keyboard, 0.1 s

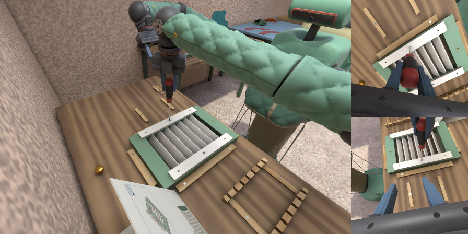R -65 280 686, 41 75 -52, -79 0 -61, 52. L -15 315 519, 0 100 0, 99 0 -14, 29. Camera 532, 2 67 75, 100 -3 0

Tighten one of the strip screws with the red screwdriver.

L> e4 x29
